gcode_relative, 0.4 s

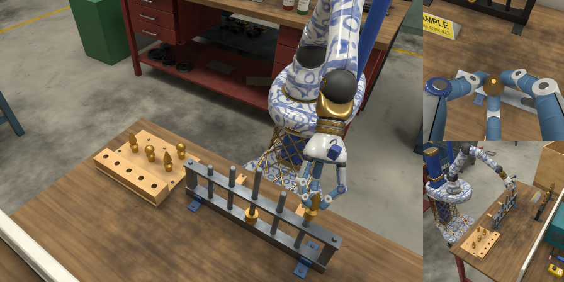R 639 207 229, 64 19 -75, -10 -94 -33, 21, tips 0 -17 146, 15 9 146, -17 10 146. Base. Camera 1081 213 777, -61 -38 -69, -53 85 0

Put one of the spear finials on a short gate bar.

G91 G1 X-0.5 Y0.1 Z-6.6 A0.0 B0.0 C0.0 S5.7
